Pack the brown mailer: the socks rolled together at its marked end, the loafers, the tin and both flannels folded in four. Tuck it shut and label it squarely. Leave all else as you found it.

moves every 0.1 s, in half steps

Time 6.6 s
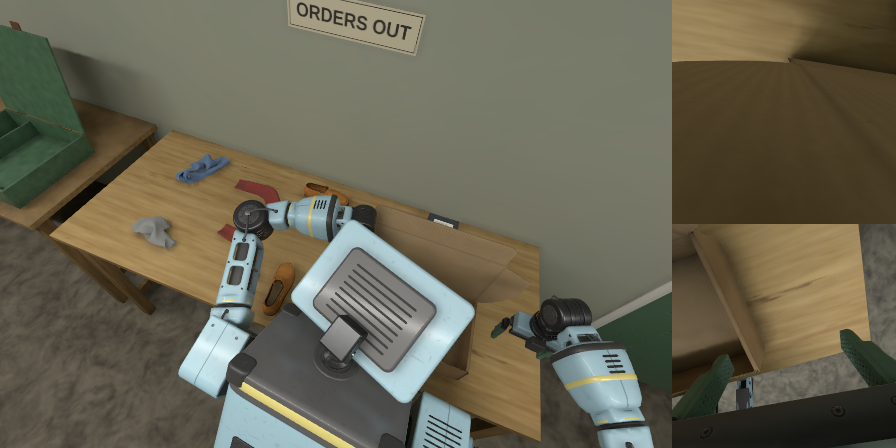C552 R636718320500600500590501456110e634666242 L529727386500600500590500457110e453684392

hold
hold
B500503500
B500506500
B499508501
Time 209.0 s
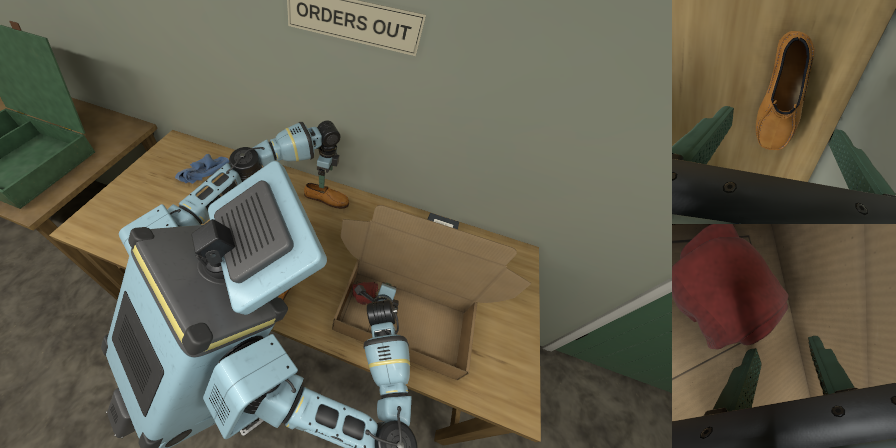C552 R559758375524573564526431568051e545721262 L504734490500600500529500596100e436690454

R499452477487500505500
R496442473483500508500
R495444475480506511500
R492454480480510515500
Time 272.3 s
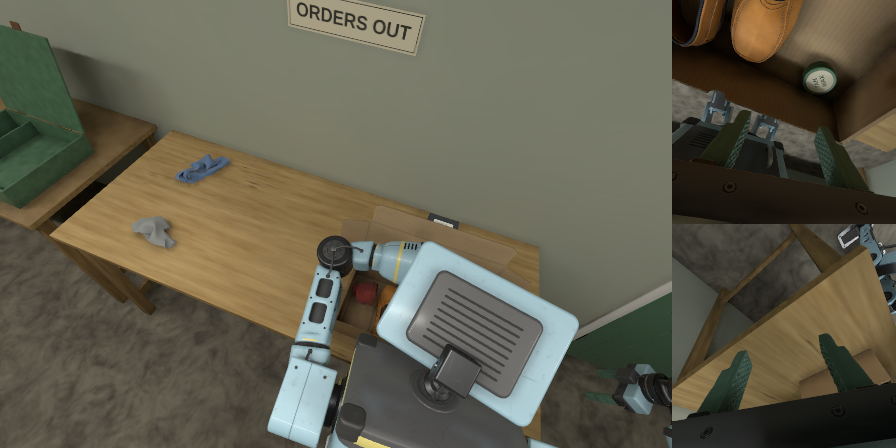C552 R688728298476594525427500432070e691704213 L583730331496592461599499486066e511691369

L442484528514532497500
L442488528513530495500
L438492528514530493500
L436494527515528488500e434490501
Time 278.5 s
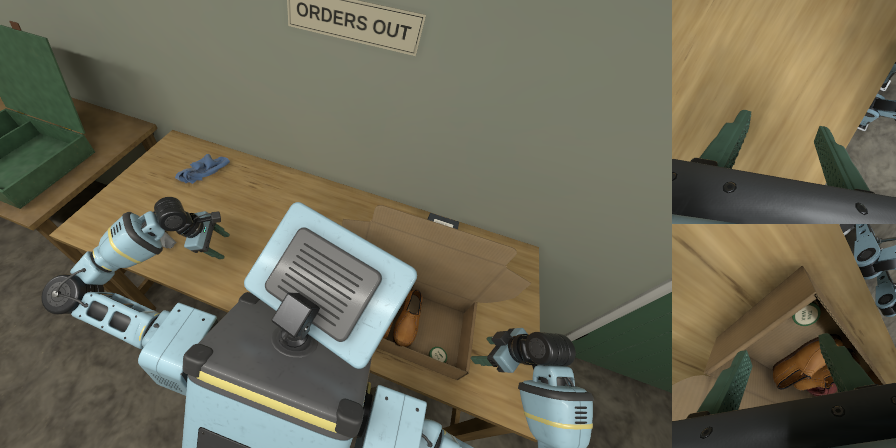C552 R615728320477594525426500433070e616705234 L422721394543589514495518402066e344700340

B501540498
B501540499
B501540499
B500540498
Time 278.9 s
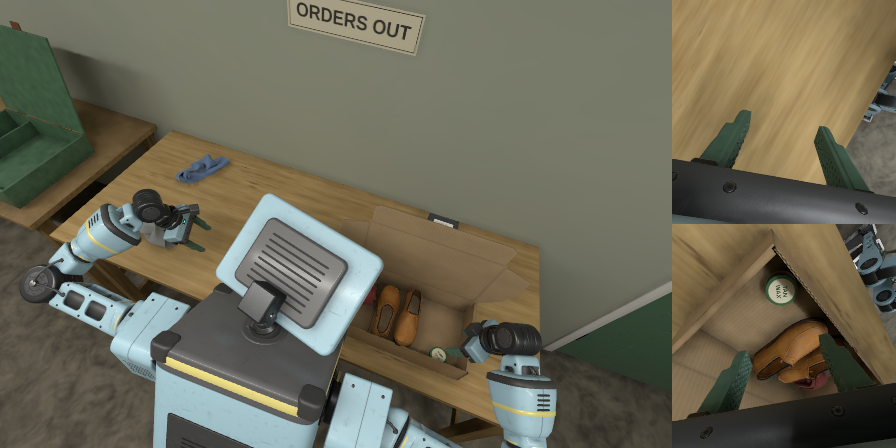C552 R600728324477594525425500433070e599705240 L408721399543589514495518402066e327700347

B500540498
B501540498
B501540499
B501540499
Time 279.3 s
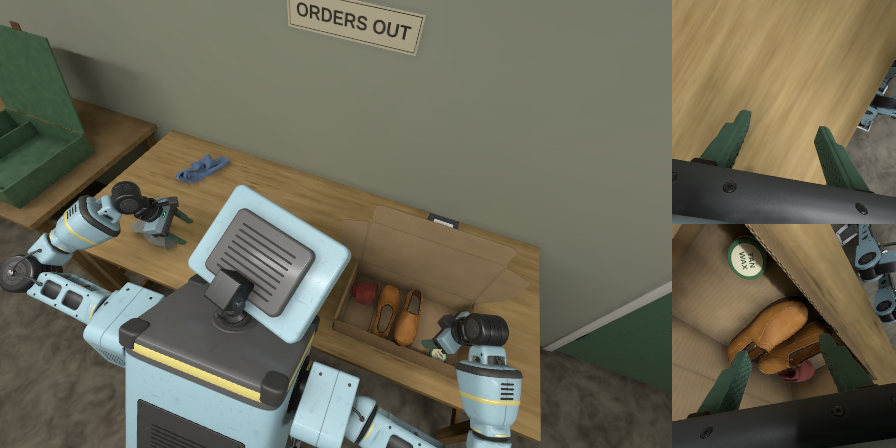C552 R581728330477594526425500434070e582705245 L390721406543589514494518402066e310700353

B500539498
B500539498
B501539499
B501538499
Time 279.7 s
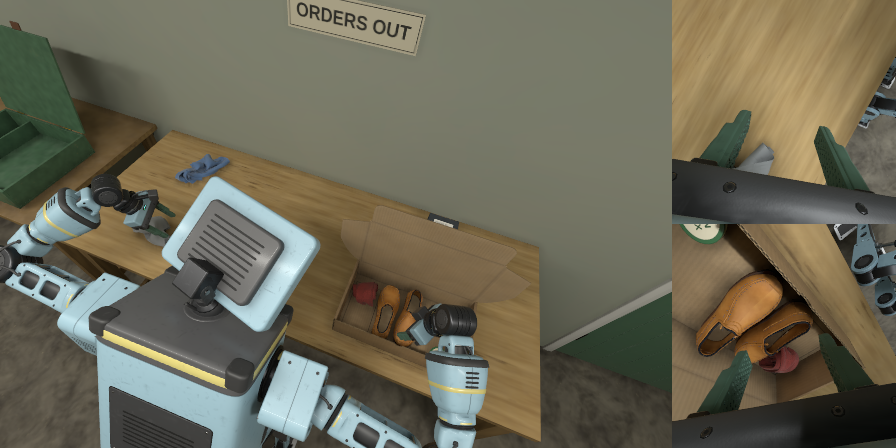C552 R565728335477594526425500434070e565705250 L374721412543589513494518402066e294700360

B501537498
B500537498
B500536499
B501536499
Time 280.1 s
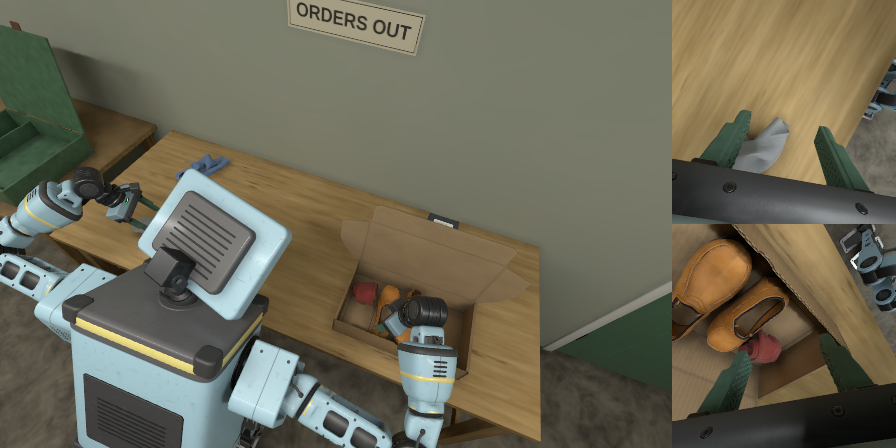C552 R550728340478594526424500435070e549705255 L359721418543589513493518402066e279700366

B501535499
B500533499
B500532499
B501532498
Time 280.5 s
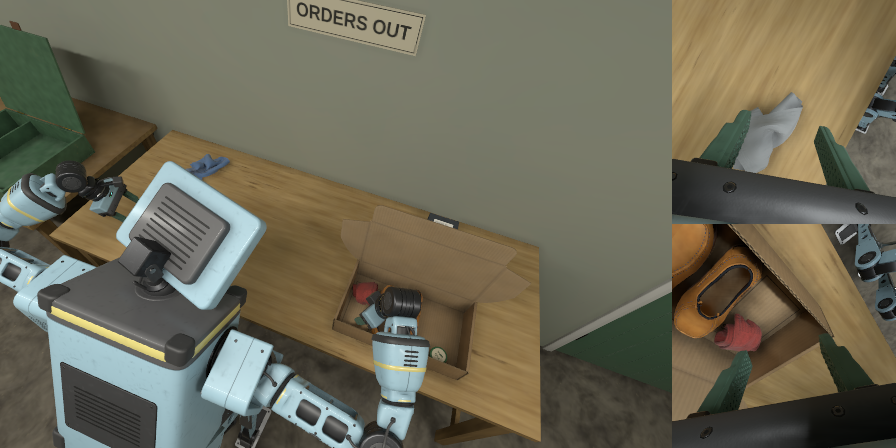C552 R536728345478594526424500435070e535705259 L345721423543589513493518402066e265700372

B501531498
B500529499
B500528499
B501527499
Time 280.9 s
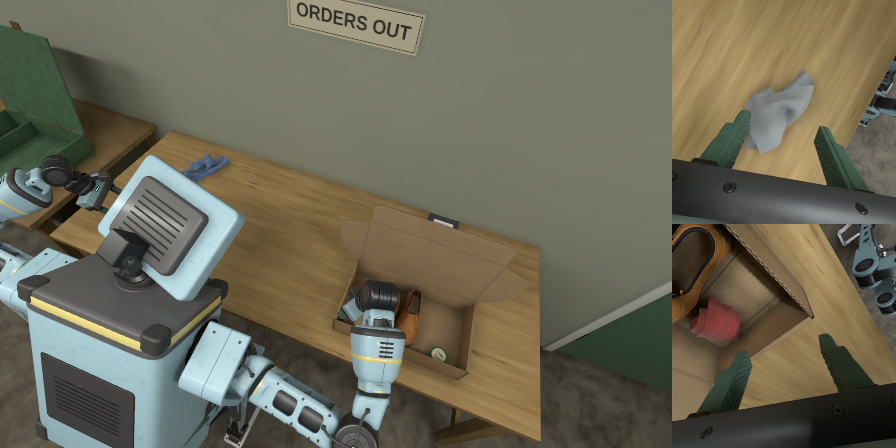C552 R523728348478594526424500435070e522705263 L333721428543589513493518402066e253700377

B501525499
B500524499
B500523499
B500521499
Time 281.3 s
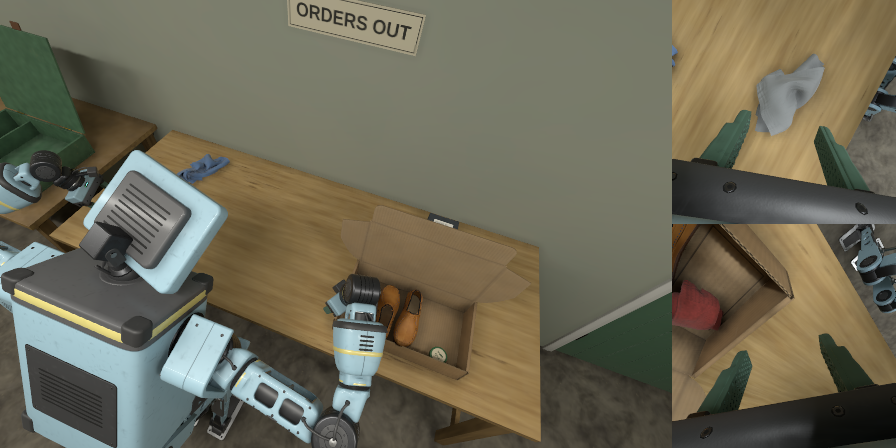C552 R513728352478594526424500435070e512705267 L323721432543589513492518402066e243700381

B500519500
B500518500
B501516499
B501515499
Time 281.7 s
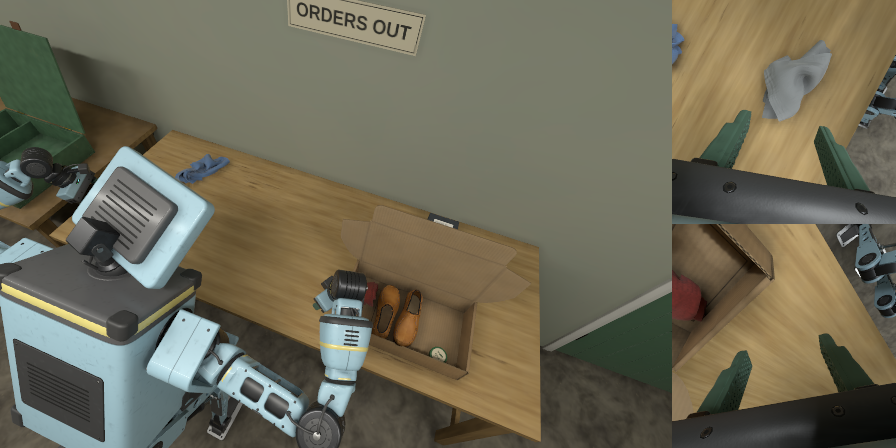C552 R506728354478594526424500436070e504705269 L316721435543589513492518402066e236700384

B500513499
B500511500
B500509500
B500508500
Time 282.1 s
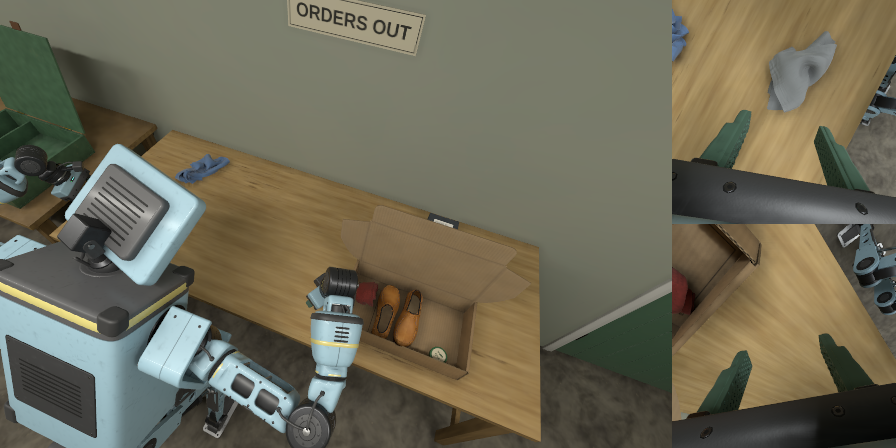C552 R501728356478594526424500436070e499705271 L312721436543589513492518402066e231700386

B500506499
B500505500
hold
B500502500
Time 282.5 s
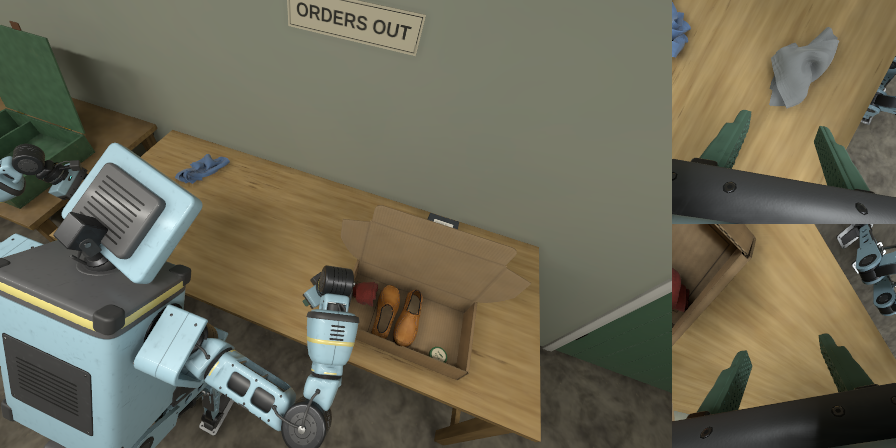C552 R499728357478594526423500436070e497705272 L309721437543589513492518402066e229700387

B503504501
B507510504
B512518507
B516524508
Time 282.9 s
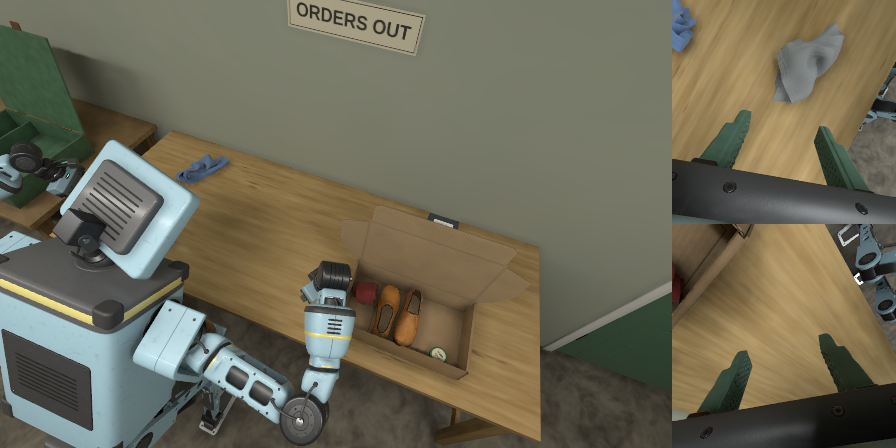C552 R496728362477594526424500435070e495705277 L305721441543589513493518402066e225700389

B518528510
B520532511
B521533512
B521533512
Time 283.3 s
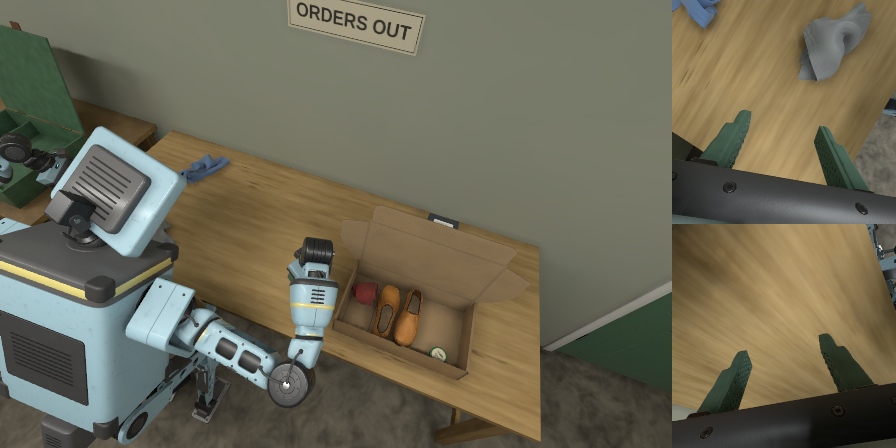C552 R484728380477594525426500432070e486705295 L291721452543589514496518402066e213700398

B520531512
B518528510
B515523508
B511517506
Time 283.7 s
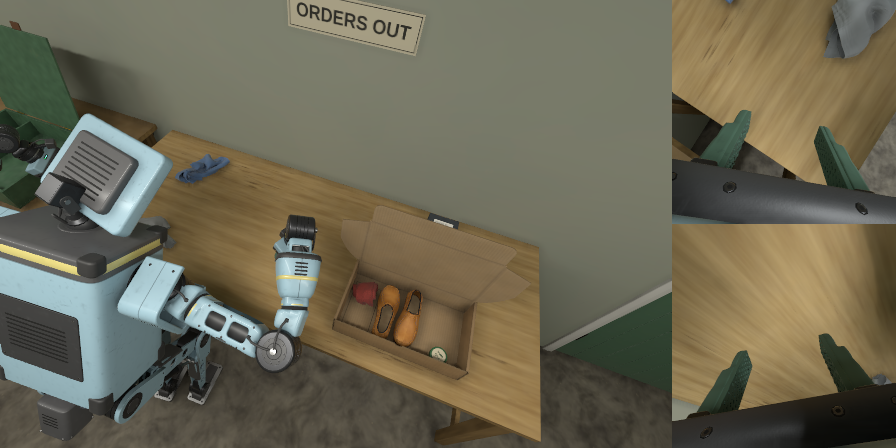C552 R473728396476594524429500430070e478705311 L277721462542589516499518402066e201700405

B507510504
hold
hold
hold
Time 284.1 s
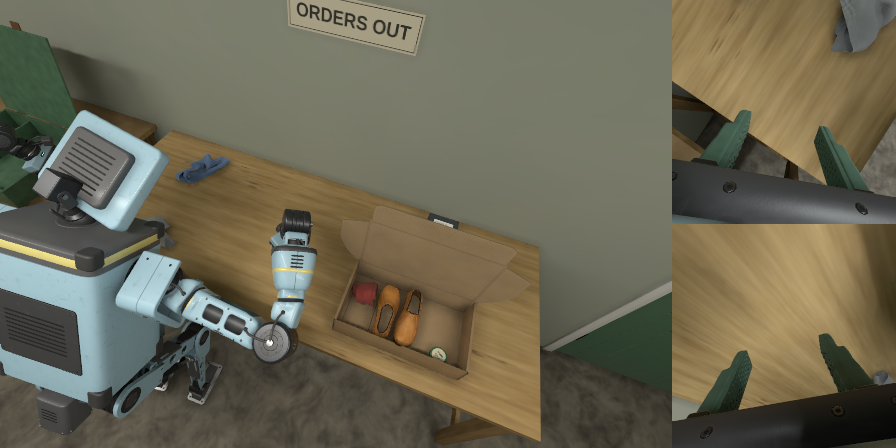C552 R471728399476594524429500429070e476705314 L275721463542589516500518402066e199700406

hold
hold
R493500507503492499460
R484500513506484499460
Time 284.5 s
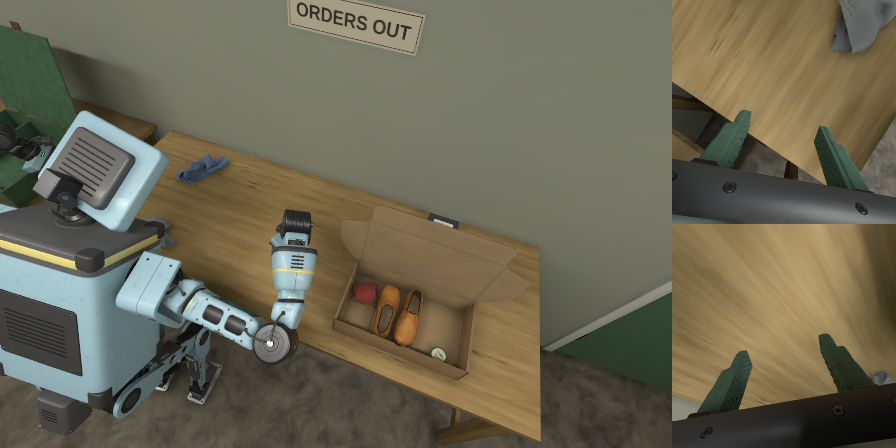C552 R470728399475594524431501428063e476705314 L275721463542589516500518402066e199700406

R475500519507476497463
R471500524509470497500
R469500527509466497500
R468502526509466497500
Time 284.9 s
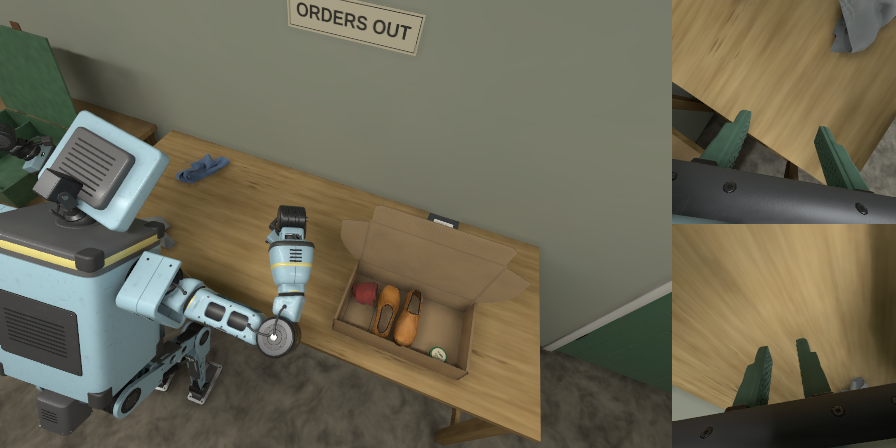C552 R464728404472593524448507415026e478704318 L275721463542589516500518402066e199700406

R468500526511466498500
R469500525511466498500
R470500526509468497500
R470500526509468497500
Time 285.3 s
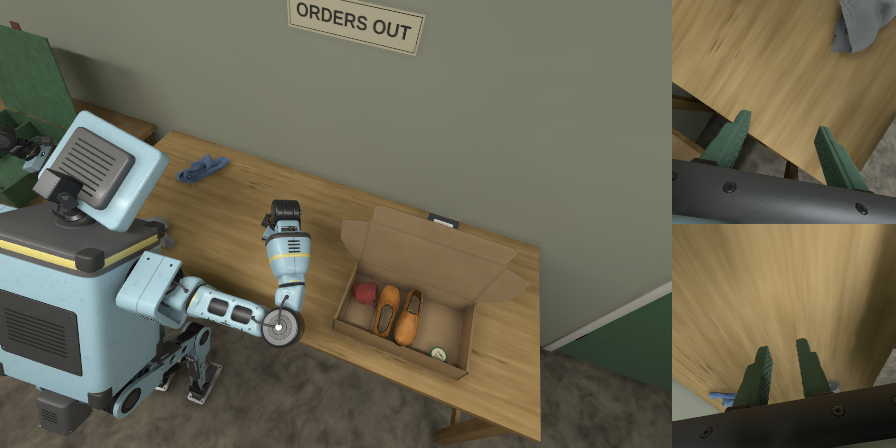C552 R457728410468592524472515405026e480703324 L275721463542589516500518402066e199700406

R468500526509466497500
R468500526511466498500
R469500525511468498500
R469500525509468497500
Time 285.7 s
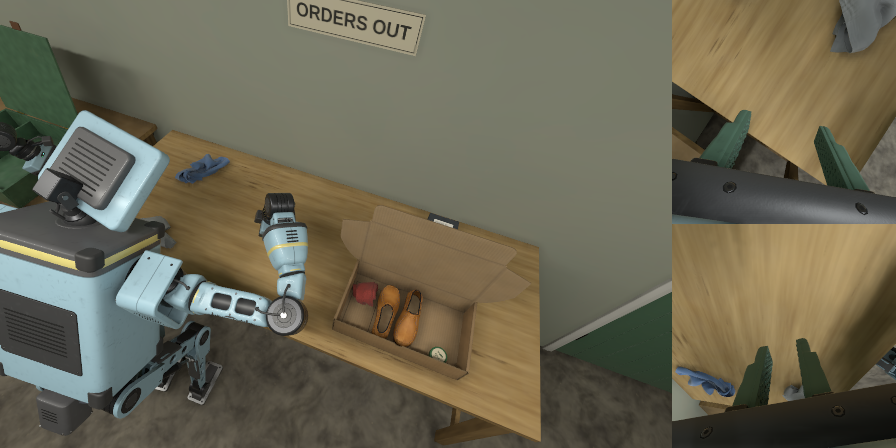C552 R450728416464591522497523403026e482702331 L275721463542589516500518402066e199700406

R470500526509468497500
R470500526509466497500
R469500525509466497500
R469500525511468498500
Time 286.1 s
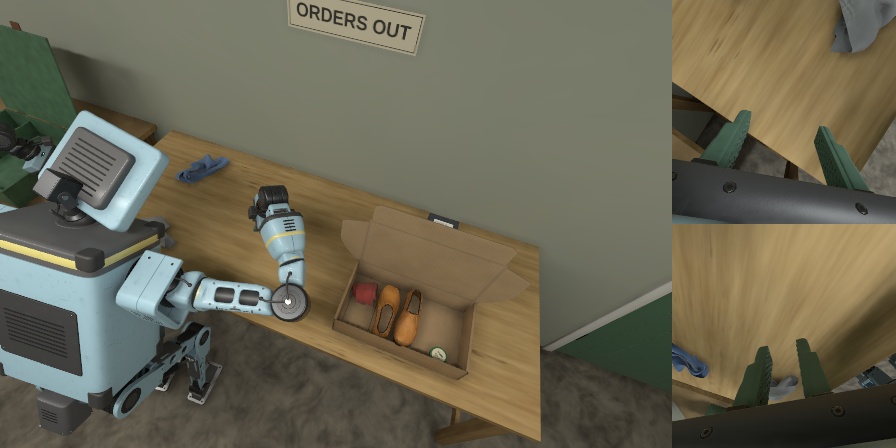C552 R444728421461590519520529406026e483701339 L275721463542589516500518402066e199700406

R469500525511468498500
R469500525509468497500
R470500526509468497500e502490540 Le502500501
R470500526509466497500
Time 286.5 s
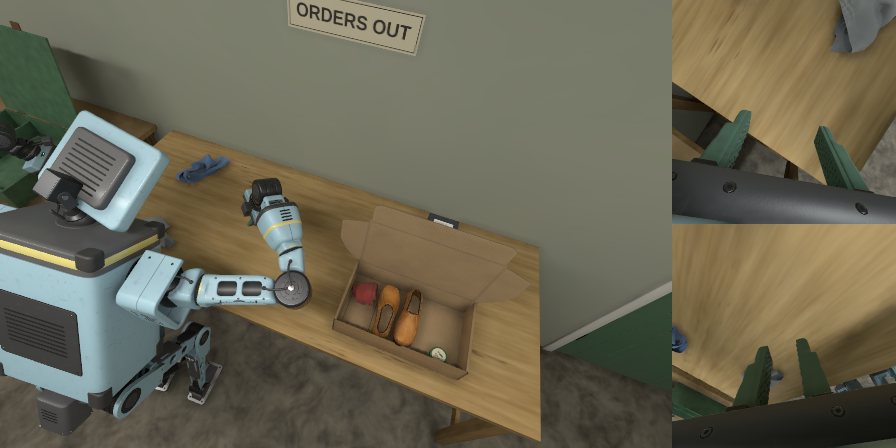C552 R436728427458589516546536418026e484700348 L275721463542589516500518402066e199700406

R469500525509466497500
R469502525509468497500
R471500524511468498500
R471500524511466498500
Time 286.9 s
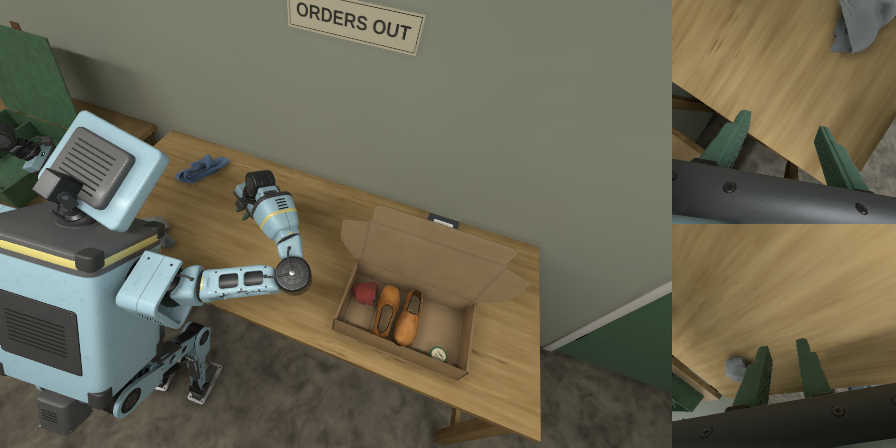C552 R429728432457589512565540436026e484699358 L275721463542589516500518402066e199700406

R469502525509468497500
R469502525509468497500
R470500526509466497500
R471500524509466497500
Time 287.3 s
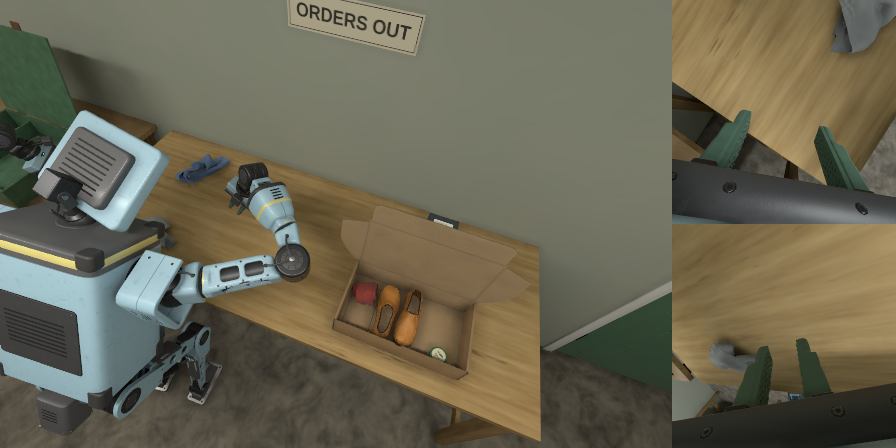C552 R422728438456590507580542458026e482699368 L275721463542589516500518402066e199700406

R470502523511468498500e490494539
R469502525511468498500e488490543
R464504524509468497500
R460506523508468498500
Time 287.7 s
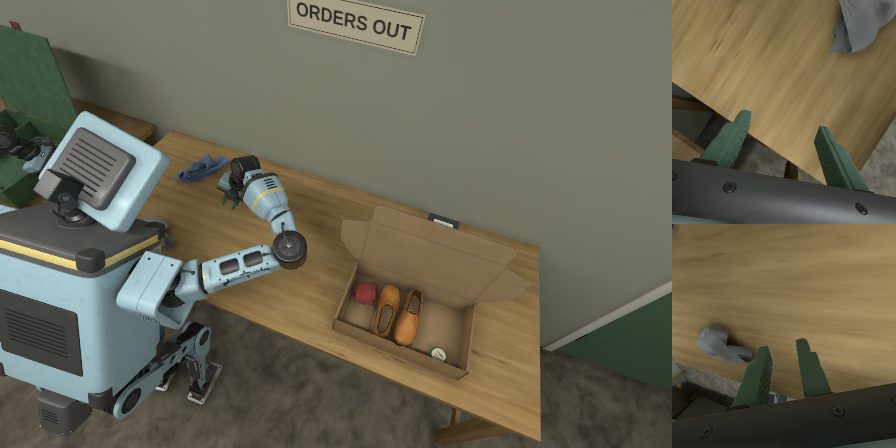C552 R416729443457590504588543480026e479698378 L275721463542589516500518402066e199701407

R453510523507466500500
R445514521505468503500
R436518519500468507500
R429522519495468511500
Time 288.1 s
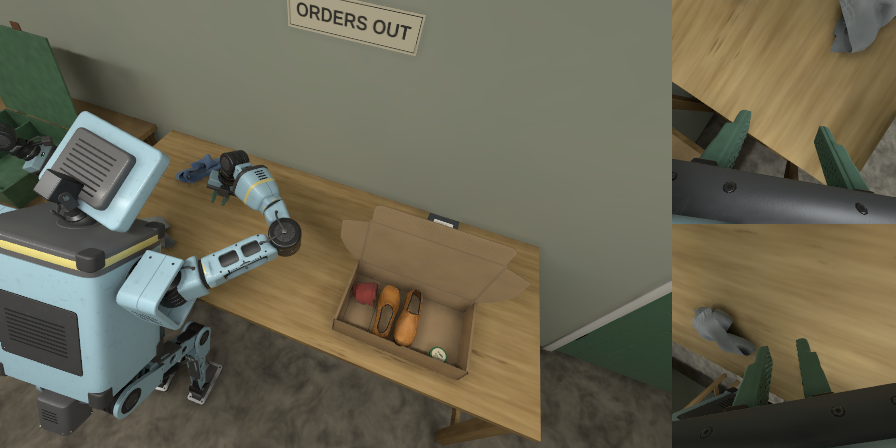C552 R404731447455589497589545504026e473699391 L275721463542589516500518402066e199701407

R423524520495468514500
R418526517495468514500e452518567
R417528516495468511500e445516567
R416530518495468511500e442522564
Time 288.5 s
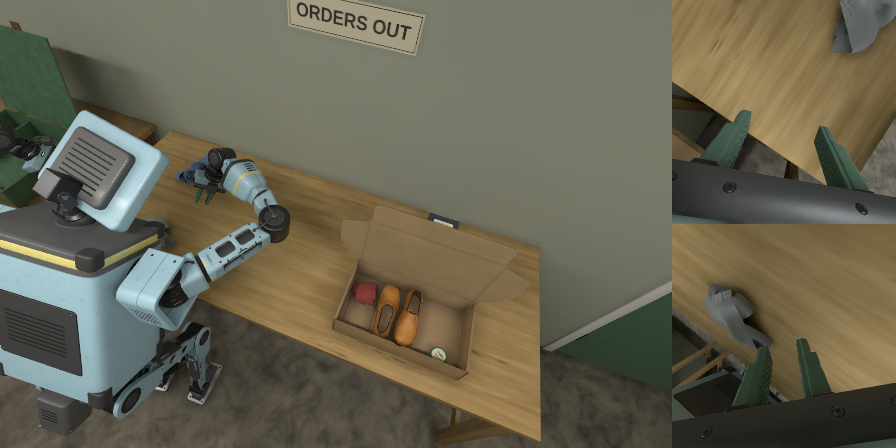C552 R385738452450584479580554526026e462704406 L275721463542589516500518402066e199700406

R416530518494468513500
R417528516495468514500
R417526516497470512500
R418530517495470511500
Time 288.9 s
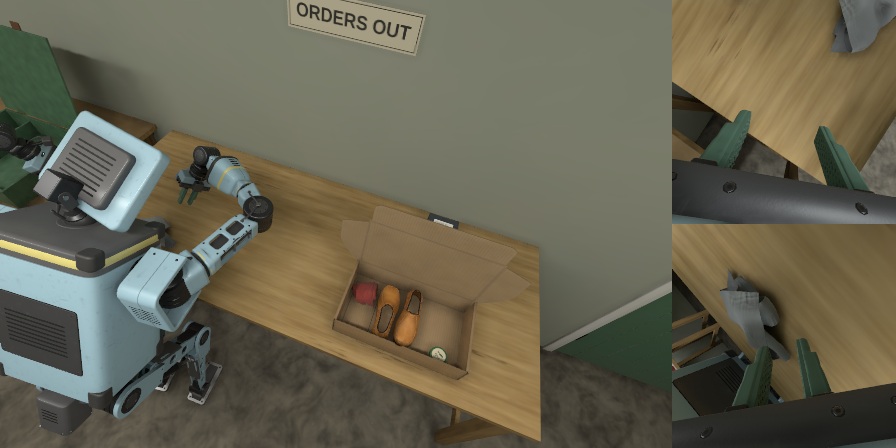C552 R368743455449578465567562540026e446710419 L275721463542589516500518402066e199701406

R424526516497472512500e415520546
R433524513498474511500e423514535
R449518511497480508500e433510527
R466514508497486505500
